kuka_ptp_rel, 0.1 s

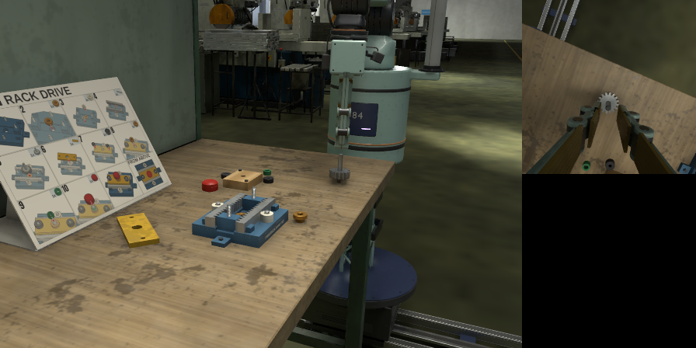R joints -7 39 124 -1 16 -97, 650 75 122, 1 0 -100, 97 26 1, 32. Torso joints 235. Base. Camera 1849 388 401, -87 -39 -30, -41 91 1

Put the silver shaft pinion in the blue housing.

PTP_REL {A1 0.01, A2 0.04, A3 -0.05, A4 0.04, A5 0.03, A6 -0.05}
